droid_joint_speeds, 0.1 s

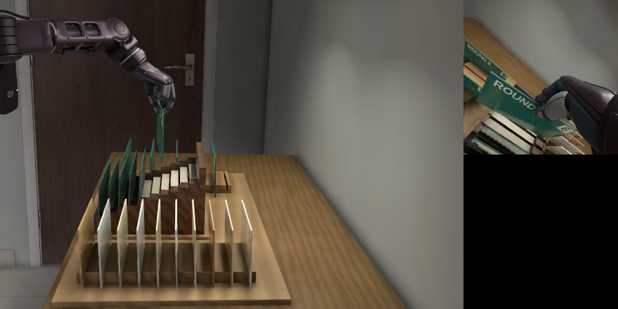R joints 119 63 -112 113 -110 63 -124, 527 -242 269, 8 -1 -100, 100 0 8, 0, tips 12 34 105, 20 44 106, 5 45 105, -8 34 48, -18 34 44. Torso joints 652. Base. Camera 567 -1555 521, 10 96 -26, 100 -9 4

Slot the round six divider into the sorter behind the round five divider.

[-0.14, 0.41, -0.16, 0.14, -0.24, -0.24, -0.16, 1.00, 0.000, 0.000, 0.000, 0.000, 0.000, 0.000, 0.000, 0.000, 0.000, 0.000, 0.000, 0.000, 0.000, 0.000, 0.000, 0.001, 0.000, 0.000, 0.00]
